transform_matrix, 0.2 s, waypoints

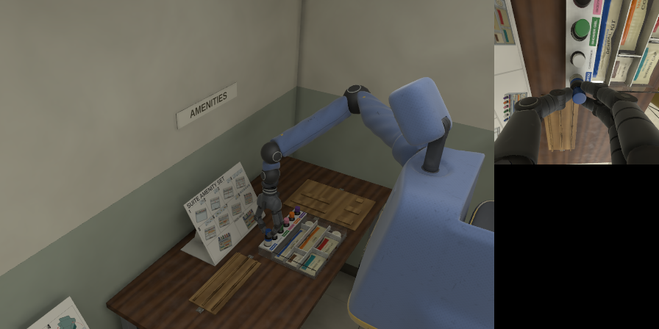R 669 -241 117, -6 14 -99, -100 0 7, 12, tips 0 -17 177, 15 17 178, -15 19 177. Base. Camera -95 1083 1365, 47 -72 -52, -84 -55 0
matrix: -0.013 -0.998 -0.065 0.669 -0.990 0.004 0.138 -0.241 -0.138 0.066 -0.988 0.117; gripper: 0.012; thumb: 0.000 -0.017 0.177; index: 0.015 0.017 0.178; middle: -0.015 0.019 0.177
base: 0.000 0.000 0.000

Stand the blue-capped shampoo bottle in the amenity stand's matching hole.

matrix: -0.014 -0.998 -0.063 0.669 -0.990 0.005 0.139 -0.241 -0.138 0.065 -0.988 0.097; gripper: 0.000; thumb: 0.000 -0.007 0.173; index: 0.015 0.008 0.175; middle: -0.015 0.012 0.175
